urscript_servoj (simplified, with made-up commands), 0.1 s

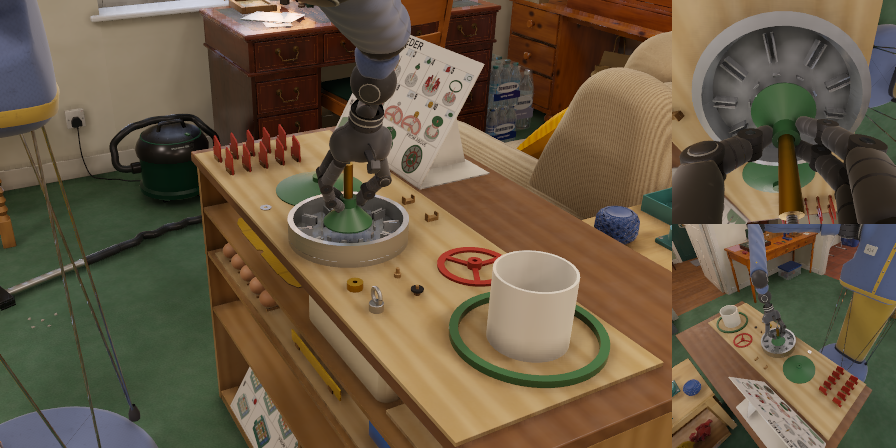R joints 93 58 -118 114 -50 3 -25, 644 -270 96, 0 34 -94, -98 20 7, 21, tips 0 -22 176, 15 22 177, -15 20 178. Torso joints 789. Base. Camera 66 -1439 706, 38 81 -46, 90 -43 -1
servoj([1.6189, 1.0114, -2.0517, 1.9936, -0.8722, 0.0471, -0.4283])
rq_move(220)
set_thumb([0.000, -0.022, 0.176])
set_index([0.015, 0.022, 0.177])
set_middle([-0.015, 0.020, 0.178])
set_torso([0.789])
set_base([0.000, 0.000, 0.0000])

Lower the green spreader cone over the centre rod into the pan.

servoj([1.6096, 1.0091, -2.0524, 1.9896, -0.8644, 0.0431, -0.4320])
rq_move(245)
set_thumb([0.000, -0.010, 0.172])
set_index([0.015, 0.014, 0.175])
set_middle([-0.015, 0.007, 0.172])
set_base([0.000, 0.000, -0.0001])
